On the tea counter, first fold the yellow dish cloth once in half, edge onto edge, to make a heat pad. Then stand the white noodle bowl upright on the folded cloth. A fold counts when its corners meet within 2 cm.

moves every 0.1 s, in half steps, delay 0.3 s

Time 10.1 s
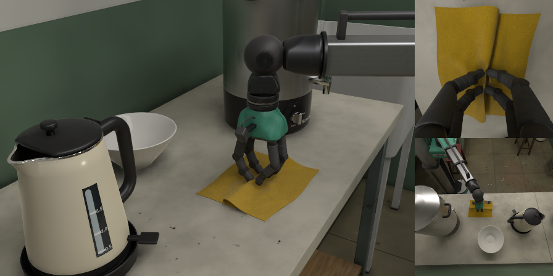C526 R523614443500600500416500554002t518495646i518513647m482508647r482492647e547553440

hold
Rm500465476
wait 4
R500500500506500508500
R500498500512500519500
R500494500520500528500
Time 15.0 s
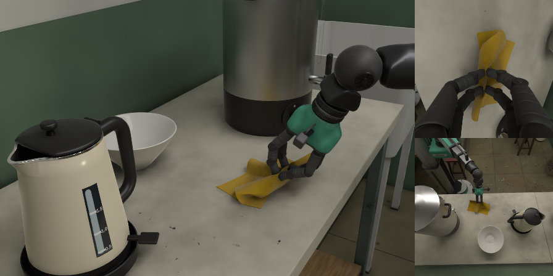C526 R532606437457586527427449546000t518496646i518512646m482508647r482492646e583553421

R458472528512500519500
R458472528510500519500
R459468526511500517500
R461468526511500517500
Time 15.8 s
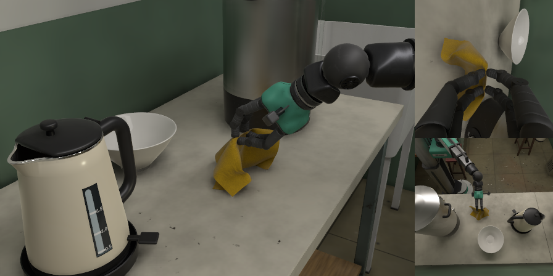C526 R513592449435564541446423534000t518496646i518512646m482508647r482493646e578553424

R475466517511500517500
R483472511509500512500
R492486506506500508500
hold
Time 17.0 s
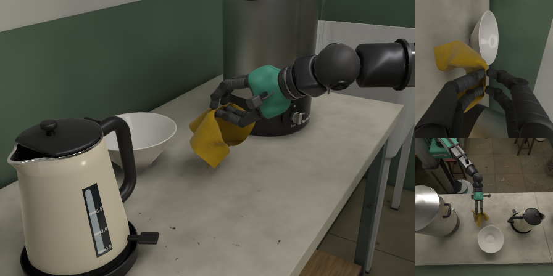C526 R505582454425547548461412525000t518496646i518512646m482508647r482493646e575553425

R500492500545474476500
R500492500547472474500
R500492500549472475500
R502492501549474475500
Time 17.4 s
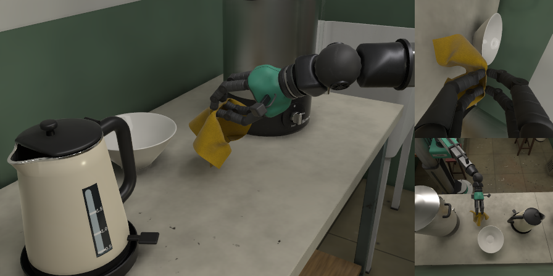C526 R505581454425545548446416495000t519496646i518512646m482508647r482493646e576553424

R500492500547476474500
R500494500539480480500
R500496500529486485500
R500498500515492493500
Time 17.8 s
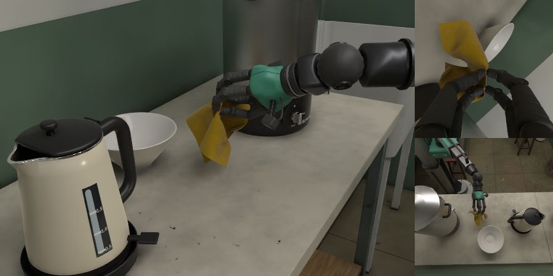C526 R505579454424542549437436456000t519496646i518512646m482508647r482493646e577553424

hold
hold
R500500500500500500500
hold
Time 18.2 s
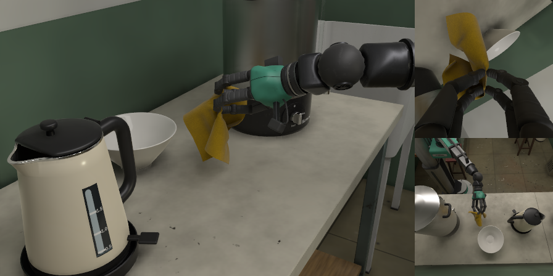C526 R505578454423541549436448444000t519496646i518512646m482508647r482493646e577553424

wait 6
R501480498511498506500
R501458498523496513500
R503438499534494517500
R502426501540494519500
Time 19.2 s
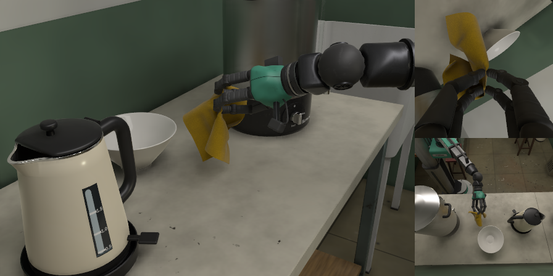C526 R504578454423540549436448443000t519496646i518512646m482508647r482493646e577553423

R502420501541496521500
R500416500543496522500
R498416499543498522500
R500418500541500521500
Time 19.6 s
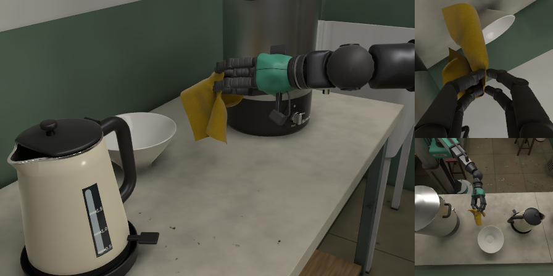C526 R505563454417517554445457428000t519496646i518512646m482508647r482493646e581553422

R500432500534502518500
R500450500525502513500
R498472499514502507500
hold
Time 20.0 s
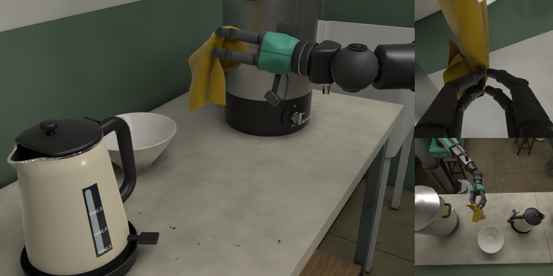C526 R505546454416488553451473417000t519496646i518512646m482508647r482493646e581553422

hold
hold
hold
hold
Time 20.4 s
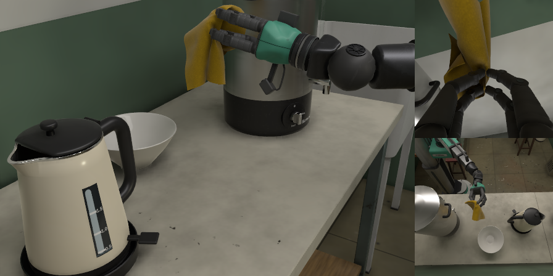C526 R504541454418480553451478416000t519496646i518512646m482508647r482493646e580553422

hold
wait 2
R501516496485500499500
R501536492470502500500
R500552487455504501500
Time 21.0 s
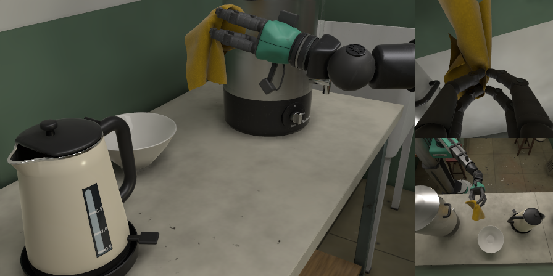C526 R504540454418480553451478416000t519496646i518512646m482508647r482493646e580553422

R498564487444508501500
R497568484442512503500
R498568482441516504500
R498566482440520508500
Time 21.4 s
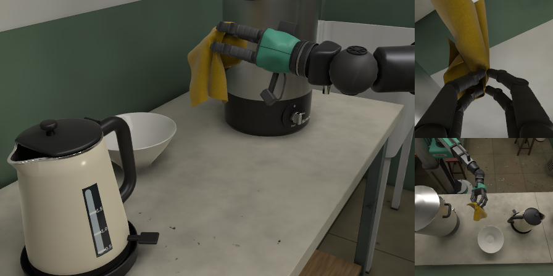C526 R505551452420497559449453428000t519496646i518512646m482508647r482493646e579553417

R498562482441522511500
R498556482444526514500
R498550482446528519500
R497544484448530522500
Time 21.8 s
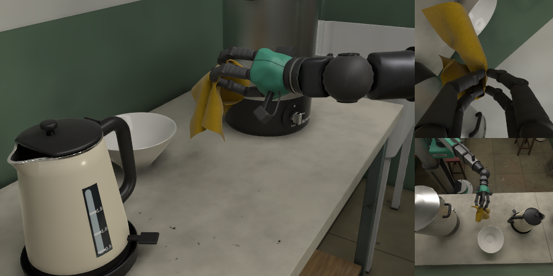C526 R504566448428521566445424464000t518496646i518512646m482508647r482493646e574553410

R498540487451532523500
R497538484453534524500
R499540480456538522500
R500546470462538510500
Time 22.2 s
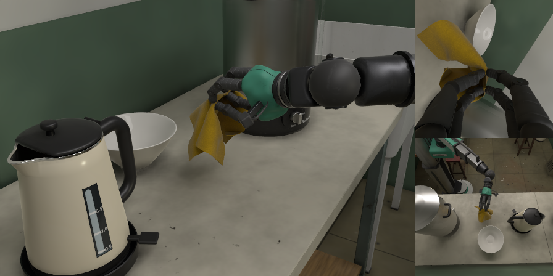C526 R504576445439537570456411509000t518496646i518511646m482508647r482493646e567553405

R500552460467534497500
R502550454472532490500
R504546448474528489500
R505544444474526489500
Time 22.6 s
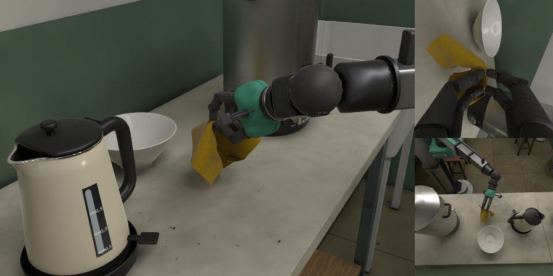C526 R505586438455554571471416545000t518496646i518511646m482508647r482493646e557553398

R506544449474526489500
R504544448472526488500
R504544446470526489500
R502544446467526492500
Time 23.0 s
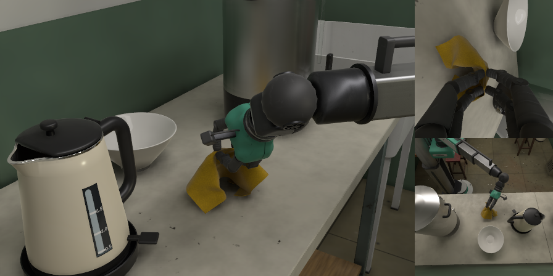C526 R506596427475570567476429566000t518496646i518511646m482508647r482493646e546553390

R500542447464528494500
R496542446462530495500
R494538447459530496500i500466479
R494528457465526498500
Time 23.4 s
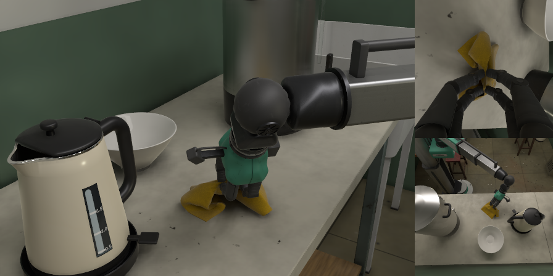C526 R508606414492586551487448585000t518496646i518511646m482508647r482493646e537553388

R496516471473520499500
R497508484485512501500
R499502496
hold
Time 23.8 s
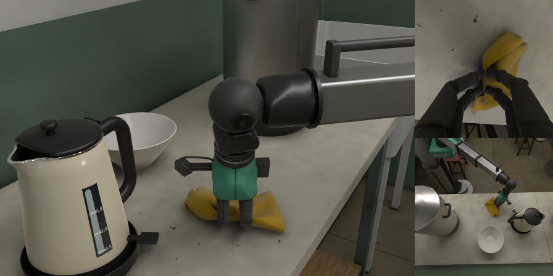C526 R507612404502596528504472596000t518496646i518511645m482508647r482493646e530553391

hold
R501508504483500500500
R500512506468500501500
R500510511453500502500
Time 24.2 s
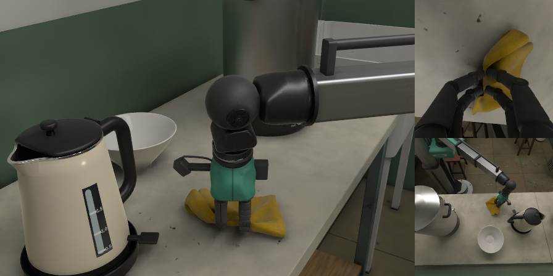C526 R507613404502597526506474596000t518496646i518511645m482508647r482493646e530553392

R500502513443500505500
R501490522441502504500
R501480526443502505500
R504468536445504506500
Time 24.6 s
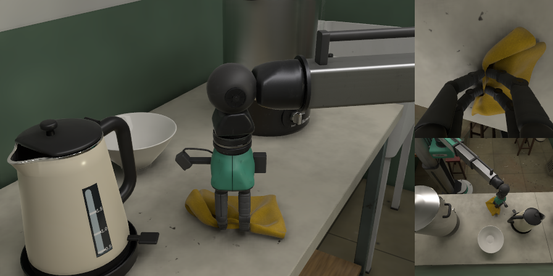C526 R507614405500600493506507600000t518496646i518511645m482507646r482492646e531553410

R509462546451508506500
R510462555460512505500
R515462560464516504500
R518466562471520504500
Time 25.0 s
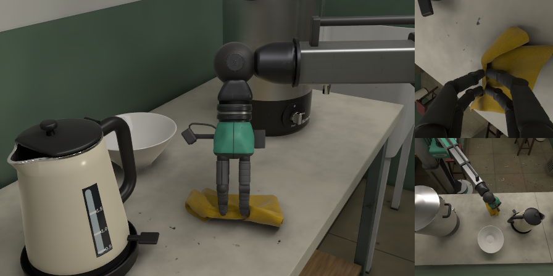C526 R507608411495589455508545589000t518496646i518511645m482507646r482493646e535553437

R520470558475524504500
R518474545482524504500
R515480531486520503500
R509490516493512502500
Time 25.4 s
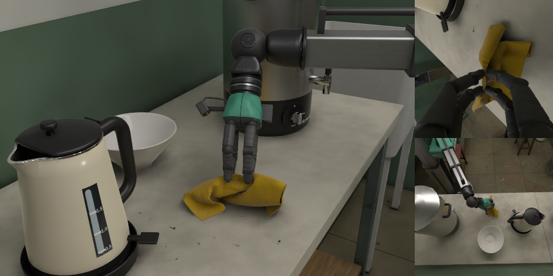C526 R511600424484576437519564574000t518496646i518511645m482507646r482493646e545553457

hold
R500500500
hold
hold
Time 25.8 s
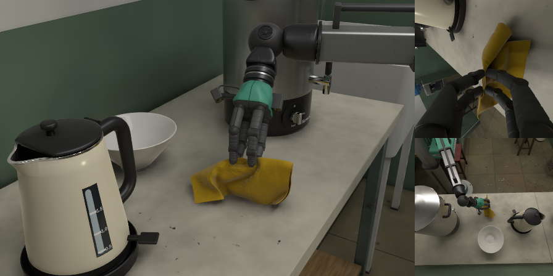C526 R513597428477572434524569568000t518496646i518511645m482507646r482493646e551553462

R501488496492504504500
R501474490483508507500
R502464484478514509500
R499458478475516510500
R499456472476518513500
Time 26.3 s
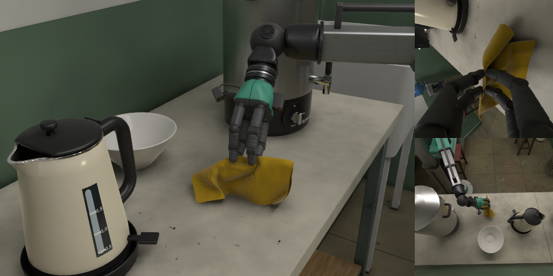C526 R513595427473567431525574563000t518496646i518511645m482507646r482493646e553553463

R496460469479518512500
R497468473484514509500
R496476482487510506500
R497486490
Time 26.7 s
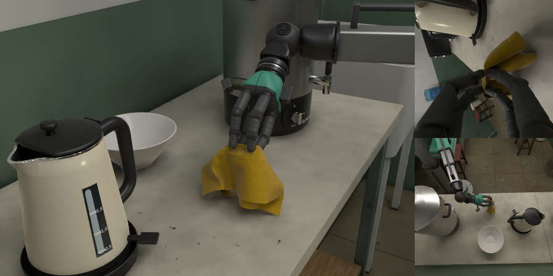C526 R512585421459552425525585546000t518496646i518511645m482507646r482492646e561553461

R499496496497502501500
hold
hold
hold
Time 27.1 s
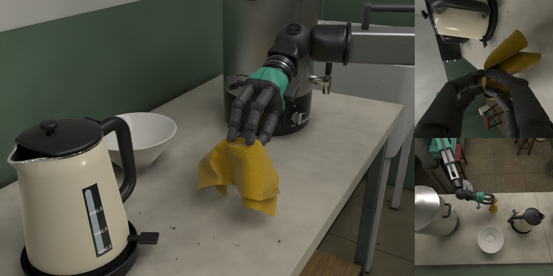C526 R511582418454547425525588540000t518496646i518511645m482507646r482492646e564553459

hold
hold
hold
hold
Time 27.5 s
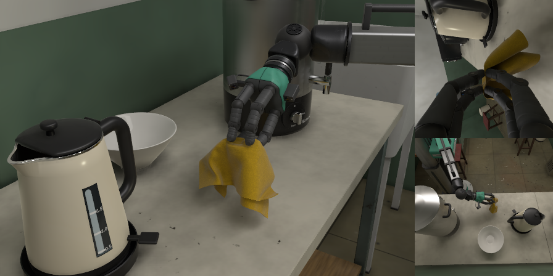C526 R511582418454547425525588540000t518496646i518511645m482507646r482492646e564553459

hold
hold
hold
hold
